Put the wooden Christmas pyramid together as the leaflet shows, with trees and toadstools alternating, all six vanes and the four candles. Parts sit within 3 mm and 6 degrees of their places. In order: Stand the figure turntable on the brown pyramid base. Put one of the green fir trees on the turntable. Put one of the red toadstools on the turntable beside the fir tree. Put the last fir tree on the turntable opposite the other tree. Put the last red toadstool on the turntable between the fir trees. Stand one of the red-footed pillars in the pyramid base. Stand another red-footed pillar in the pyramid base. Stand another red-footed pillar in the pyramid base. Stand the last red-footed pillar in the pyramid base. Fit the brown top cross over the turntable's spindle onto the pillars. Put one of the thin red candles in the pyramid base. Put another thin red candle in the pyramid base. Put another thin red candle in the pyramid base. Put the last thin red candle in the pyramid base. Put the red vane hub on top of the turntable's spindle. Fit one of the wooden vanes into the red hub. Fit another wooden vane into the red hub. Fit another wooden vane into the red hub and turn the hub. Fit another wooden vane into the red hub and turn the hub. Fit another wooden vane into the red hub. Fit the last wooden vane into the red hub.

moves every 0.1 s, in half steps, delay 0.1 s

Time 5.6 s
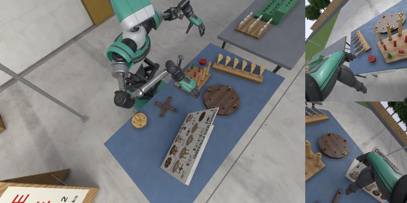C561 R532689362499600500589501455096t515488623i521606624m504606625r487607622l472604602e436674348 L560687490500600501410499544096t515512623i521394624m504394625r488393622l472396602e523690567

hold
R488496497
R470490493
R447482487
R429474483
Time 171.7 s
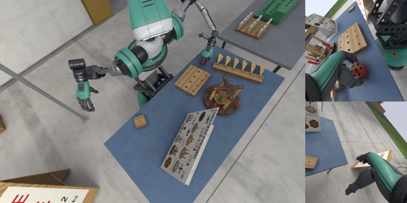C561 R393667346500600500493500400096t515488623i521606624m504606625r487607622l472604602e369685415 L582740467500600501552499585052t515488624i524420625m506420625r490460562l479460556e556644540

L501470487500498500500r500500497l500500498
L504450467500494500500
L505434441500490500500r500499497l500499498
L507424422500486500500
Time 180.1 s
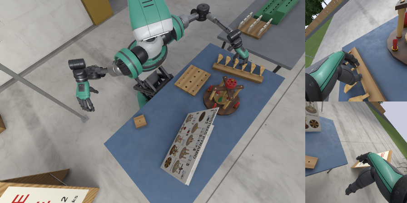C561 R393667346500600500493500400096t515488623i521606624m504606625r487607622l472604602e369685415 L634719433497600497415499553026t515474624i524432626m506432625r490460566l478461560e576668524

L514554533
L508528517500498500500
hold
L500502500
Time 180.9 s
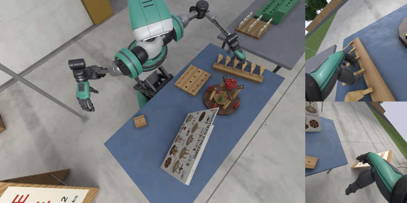C561 R393667346500600500493500400096t515488623i521606624m504606625r487607622l472604602e369685415 L637730441497600497412499548026t515474624i524432626m506432625r490460566l478461560e574665526

L500522500499500497500t500495500i500506500
L500530500t500495500i500506500m500505500
L500528500t499496500i500506500m500505500
L500516500t499496500i500506500m500505500
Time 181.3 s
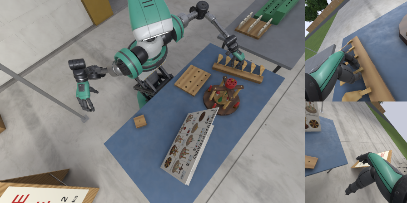C561 R393668346500600500493500400096t515488623i521606624m504606625r487607622l472604602e369686415 L637734441499600496412501548015t516469624i524439626m506438626r490460566l478461560e574666526

L500506500t500496500i500506500m500505500
Lt500495500i500507500m500506500
Lt500495500i500501499m500506500
Lt500496498i499504498m500502498
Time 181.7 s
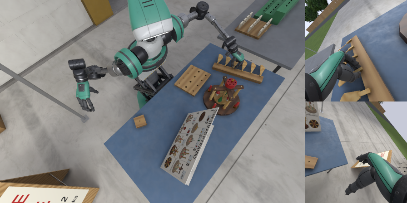C561 R393668346500600500493500400096t515488623i521606624m504606625r487607622l472604602e369685415 L637736440499600496412501548007t515466625i524444627m506443626r490460566l478461560e575667526

Lt501490496i498506497m500503497r500499498l501499498
Lt502485494i498509497m500505496r500500497
Lm500506497r500500497l501500497
Lr500500497l501500497
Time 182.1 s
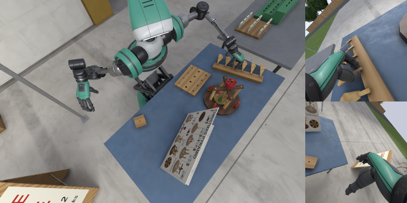C561 R393668346500600500493500400096t515488623i521606624m504606625r487607622l472604602e369685415 L637736440499600496412501548005t515464624i524444626m507443625r490460563l479461557e575667526

Lt501487496r500500497
Lr500500497l500500498
L500492500r500500497l500500498
L500478500
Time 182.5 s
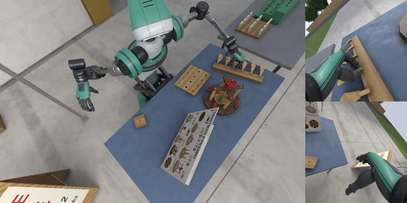C561 R393668346500600500493500400096t515488623i521606624m504606625r487607622l472604602e369686415 L637736440499600496412501547005t515464624i524444626m507444625r490460560l479460554e575667526

L499464497r500499497l500499498
L495456491
L486446474502504501500
L475434449503506499500r500499499l500499499
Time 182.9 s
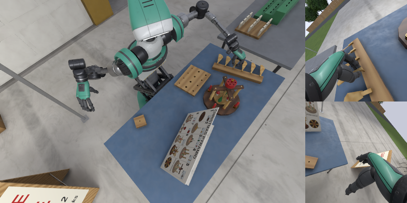C561 R393667346500600500493500400096t515488623i521606624m504606625r487607622l472604602e369685415 L637729439499600496412501548005t515464624i524445626m507444625r490459557l478460552e574665526

L465426427503510499500
L463424417501510498500
L461426414503510499500t502486495r500498499
L461426414503512497500e533542427
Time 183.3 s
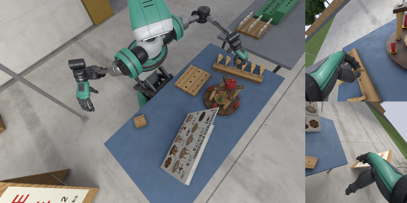C561 R393668346500600500493500400096t515488623i521606624m504606625r487607622l472604602e369685415 L630714425499600498415501553005t515464624i524445626m507443625r490458557l478459551e578671521

L458426415503512497500
L459424417502512496500
L456426418501512498500
L456426418503512499500
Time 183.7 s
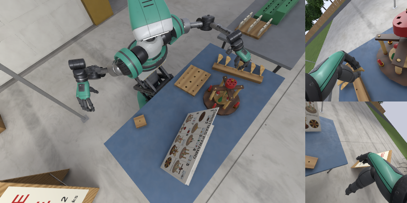C561 R393668346500600500493500400096t515488623i521606624m504606625r487607622l472604602e369685415 L622700408501600499420501560005t515464624i524445626m507443625r490457556l478459551e585679505

L452428418503512499500
L449428419502510496500
L447430418502510496500
L447432418501508498500
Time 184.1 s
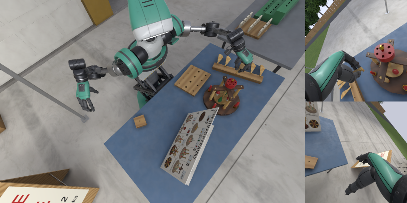C561 R393667346500600500493500400096t515488623i521606624m504606625r487607622l472604602e369685415 L611683390503600501425501566005t515464624i524445626m507443625r490457556l478459551e589678479

L453450430501506498500
L468478450
L482500472
L491506485
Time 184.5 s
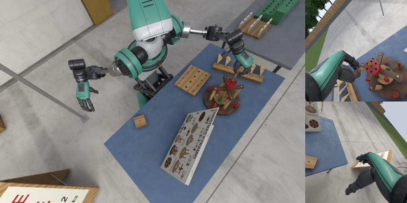C561 R393668346500600500493500400096t515488623i521606624m504606625r487607622l472604602e369685415 L604677379503600502427501568005t515464624i524445626m507443625r490457556l478459551e588675468

L496504494t503487496
L497502497
hold
hold
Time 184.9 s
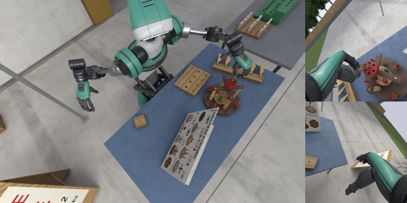C561 R393668346500600500493500400096t515488623i521606624m504606625r487607622l472604602e369685415 L604678378503600501427502568005t515464624i524445626m507444625r490457556l478459551e588675466

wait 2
L500500500496500505500
L500504500491498511500e502504514
L502506501490498513500
L502506501494498508500
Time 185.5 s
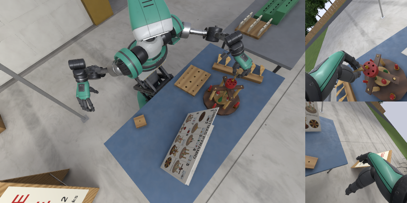C561 R393668346500600500493500400096t515488623i521606624m504606625r487607622l472604602e369685415 L603678377500600499427501568005t515464624i524445626m507444625r490457556l478459551e588675467

L502508501
L498510499
L500512500
L500512500
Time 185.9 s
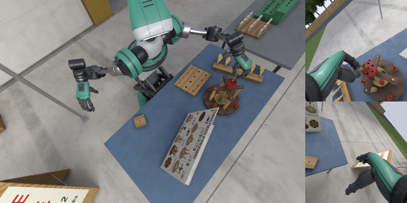C561 R393668346500600500493500400096t515488623i521606624m504606625r487607622l472604602e369685415 L604680377497600496426500567005t515464624i524445626m507444625r490457556l478459551e588676469

L500514500
L500512500
L500512500
L500510500
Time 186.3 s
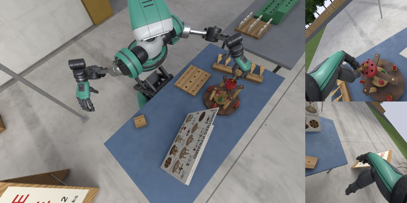C561 R393668346500600500493500400096t515488623i521606624m504606625r487607622l472604602e369685415 L604683377497600496426500567005t515464624i524445626m507444625r490457556l478459551e588678470

L500506500
L500502500
hold
hold
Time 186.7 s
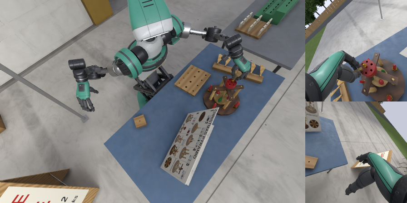C561 R393667346500600500493500400096t515488623i521606624m504606625r487607622l472604602e369685415 L604684377497600496426500567005t515464624i524445626m507444625r490457556l478459551e588678470

hold
L499500502500502500500t501492498i499504499m499503499
Lt500499500i500501500m500501500
L500500500500502500500t500501500i500499500m500499500
Lt500501500i500499500m500498500
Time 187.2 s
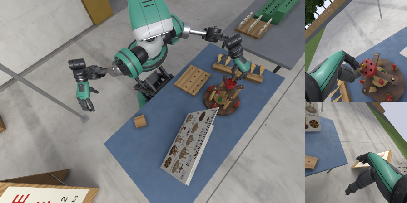C561 R393668346500600500493500400096t515488623i521606624m504606625r487607622l472604602e369685415 L603684377497600496427500568006t515465624i524444626m506443625r490457556l478459551e588679470

Lt500502500i500498500m500498500
Lt500502500i500497500m500497500
Lt500504500i500492500m500495500r500501502l500501502
Lt500502500i500491499r500502506l500501503
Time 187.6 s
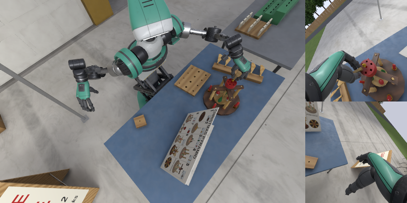C561 R393668346500600500493500400096t515488623i521606624m504606625r487607622l472604602e369685415 L604684377497600496427500568012t515468624i524441626m507440625r490457556l478459551e588679470

Li500495499r500501504l501503504
Li500500499l501501505
L501492503t500504500i500498500m500496500r500502504
L503476503l500499503
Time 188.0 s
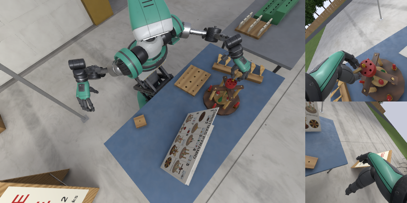C561 R393668346500600500493500400096t515488623i521606624m504606625r487607622l472604602e369685415 L603684377497600496427500568019t515470624i524435625m507436625r490459561l479461557e588678470

L515464516l500500502
L535466538500496500500r500500502
L557476562500494500500
L570486576500492500500
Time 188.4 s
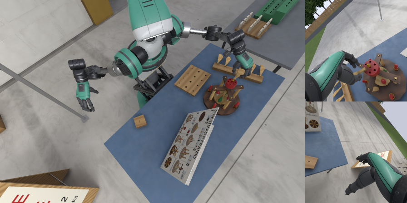C561 R393668346500600500493500400096t515488623i521606624m504606625r487607622l472604602e369685415 L607679381497600496426500568025t515473624i524433625m507433625r490461565l479461559e589676471

L573500580500492500500r500499501
L571518581500492500500
L564536576500492500500e495504579
L557556572502492501500
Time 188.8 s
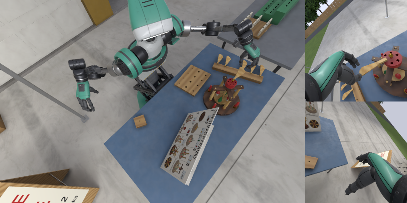C561 R393668346500600500493500400096t515488623i521606624m504606625r487607622l472604602e369685415 L622680398497600495422500563026t515473624i524433625m507433625r491460566l479461559e589677488

L551570565502490501500
L549578562501490498500
L548580557501490498500
L548582557500490500500
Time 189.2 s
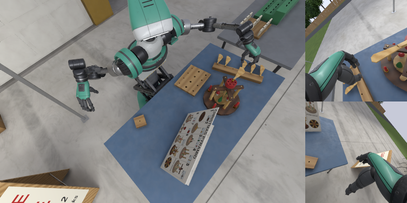C561 R393667346500600500493500400096t515488623i521606624m504606625r487607622l472604602e369685415 L631692410497600496419500558026t515474624i524433625m507433625r491460566l479461559e586678499

L549582556500490500500
L549582556500492500500
L548584553500492500500
L546586552500492500500
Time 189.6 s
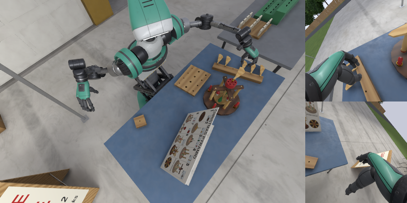C561 R393667346500600500493500400096t515488623i521606624m504606625r487607622l472604602e369685415 L642710423497600496415500553026t515474624i524433625m507433625r491460566l479461559e582679511

L541584545501492498500
L532578535501494498500
L522562523500494500500
L511538514
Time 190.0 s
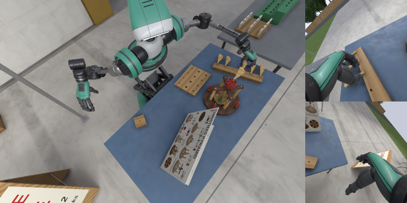C561 R393667346500600500493500400096t515488623i521606624m504606625r487607622l472604602e369685415 L649725430498600496413500549026t515474624i524433625m507433625r491460566l479461559e580680514

L504516506
L501504503501500498500
hold
hold
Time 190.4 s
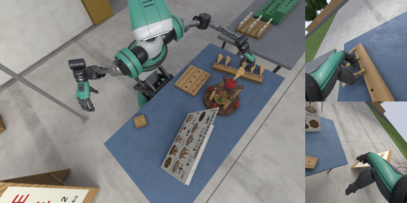C561 R393667346500600500493500400096t515488623i521606624m504606625r487607622l472604602e369685415 L651730432498600496412500548026t515474624i524433625m507433625r491460566l479461559e580681514

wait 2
L500510500t500495500i500504500m500505500
L500522500502500501500
L500530500t500495500i500505500m500506500
L500528500t500495500i500505500m500506500
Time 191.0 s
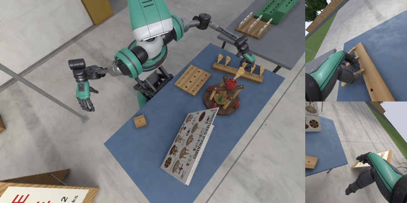C561 R393668346500600500493500400096t515488623i521606624m504606625r487607622l472604602e369685415 L651732432498600497412500548019t515470624i524436625m507436626r491460566l479461559e580681514

L500518500t500495500i500505500m500506500
Lt500495500i500505500m500506500
Lt500495500i500505500m500506500
Lt500499499i500505500m500501499
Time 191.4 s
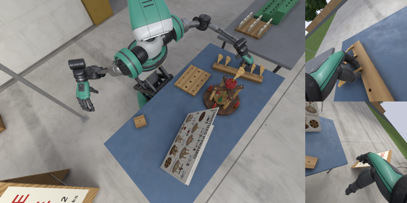C561 R393668346500600500493500400096t515488623i521606624m504606625r487607622l472604602e369685415 L651736432498600497412499548008t515466625i524442626m507443626r491460566l479461559e580683513

Lt501495498i499501499m499503498
Lt501489496i499503498m499505497r500500498l500500499
Lt502483495i498505498m499508497r500500497l501500497
Li499506498
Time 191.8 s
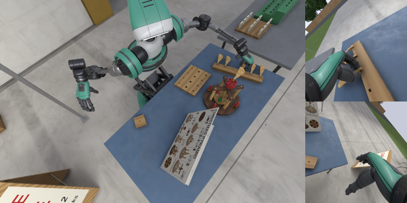C561 R393668346500600500493500400096t515488623i521606624m504606625r487607622l472604602e369685415 L651736432497600497412499548006t515465624i524443625m506444626r491460565l479461559e580683513

Lr500500497l501499497
Lt501485495m500508496r499500497
Ll500500498
L502492501r500500497l500500498
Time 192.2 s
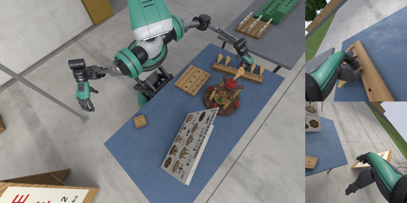C561 R393668346500600500493500400096t515488623i521606624m504606625r487607622l472604602e369685415 L651736432498600497412499548005t515464625i524443625m506444626r490460562l479460555e580683513

L500480500
L499464497r500499497l500499498
L494456495
L479448488
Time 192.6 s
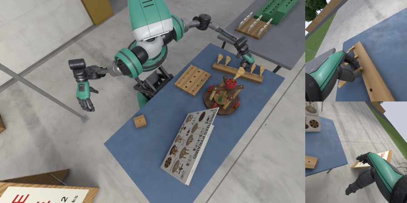C561 R393667346500600500493500400096t515488623i521606624m504606625r487607622l472604602e369685415 L651733432498600497412499548005t515464624i524444625m507444626r490460559l479460553e580682514

L457434478r500499498l500499498e500478509
L442420469e501476507
L432416462e505480498
L428418460501496503500r499498499
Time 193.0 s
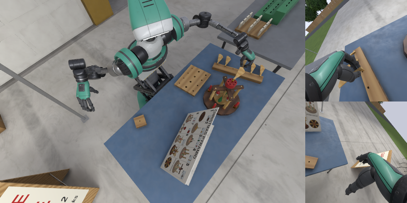C561 R393667346500600500493500400096t515488623i521606624m504606625r487607622l472604602e369685415 L644720428498600497412500548005t515464624i524444625m507444626r490458556l478458551e580678515

L428420460502488501500
L427420458502478501500
L427420458502472501500
L429418454502466501500
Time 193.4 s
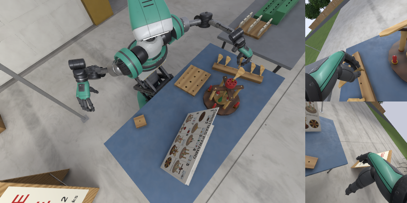C561 R393667346500600500493500400096t515488623i521606624m504606625r487607622l472604602e369685415 L630704420498600497409500541005t515464624i524444625m507444626r490457556l478458551e582677511

L430418452502462501500
L436426448504464502500e526492391
L445438448504468502500e522466404
L453448445504470502500e519424425
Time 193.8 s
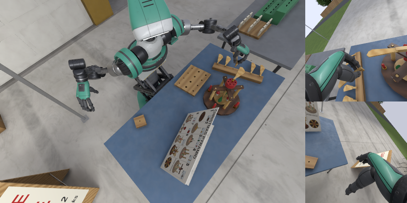C561 R393667346500600500493500400096t515488623i521606624m504606625r487607622l472604602e369685415 L616688411499600498402499517005t515464624i524444625m507444626r490457556l478458551e588679493

L454456437502470501500e512388435
L455458431502468501500e501372430
L451464420502466501500e486378415
L448472412504466502500e472392399
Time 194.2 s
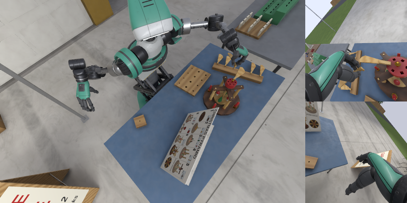C561 R393667346500600500493500400096t515488623i521606624m504606625r487607622l472604602e369685415 L607679399499600499400499496005t515464624i524444625m507444626r490457556l478458551e590660478

L451482416503470499500e464412406
L463502437501478498500e469446429
L478514461500486500500e480474458
L490516482e487486481
